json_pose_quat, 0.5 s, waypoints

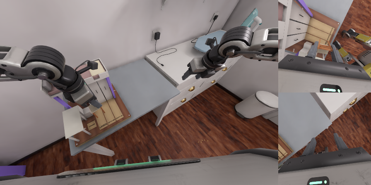R 425 -291 219, 34 0 -94, 1 -100 0, 60. L 334 158 203, 11 -14 -98, -81 -59 0, 41. Base. Head -5 53. Camera 114 -6 538, 60 -5 -80, -9 -100 0
{"right": {"position": [0.425, -0.291, 0.219], "rotation": [0.001, -0.985, -0.005, -0.174], "gripper": 0.060}, "left": {"position": [0.334, 0.158, 0.203], "rotation": [0.040, 0.887, -0.453, 0.082], "gripper": 0.041}, "base": [0.000, 0.000, 0.000], "head": [-0.088, 0.926]}

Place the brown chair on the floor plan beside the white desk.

{"right": {"position": [0.426, -0.291, 0.220]}, "left": {"position": [0.311, 0.216, 0.122], "rotation": [0.048, 0.847, -0.523, 0.078], "gripper": 0.031}, "head": [-0.086, 0.925]}
